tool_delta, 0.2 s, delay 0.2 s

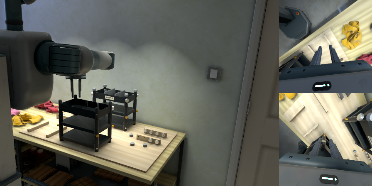R -406 461 1576, 1 100 0, 95 0 32, 34. L -693 498 1545, 0 100 0, -63 0 77, 32. Base. Camera 1511, 1 26 97, 100 -5 0

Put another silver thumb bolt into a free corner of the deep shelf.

R481595489500501513500 L500500500500500500500
